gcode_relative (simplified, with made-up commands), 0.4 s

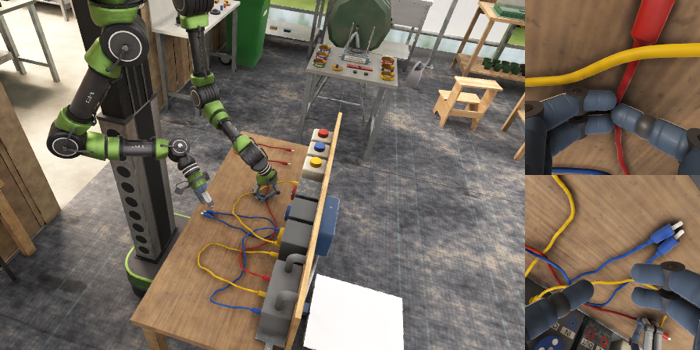R 299 -216 939, 36 0 -93, -68 69 -26, 30, tips 0 -24 130, 12 23 131, -12 23 131. L 472 -4 821, 5 -13 -99, 95 31 0, 0, tips 0 8 129, 12 -6 130, -12 -5 131. Base. Camera 650 -1029 1895, -14 73 -67, 96 26 8

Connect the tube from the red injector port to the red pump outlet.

T1 G91 G1 X0.4 Y0.0 Z-0.1 A0.0 B0.0 C0.0 S29.9
T2 G91 G1 X6.2 Y-53.7 Z14.1 A0.0 B0.0 C-5.0 S0.0
T2 M100 (thumb) 0.0 1.8 1.0
T2 M100 (index) 0.0 -1.0 1.2
T2 M100 (middle) 0.0 -1.1 0.5
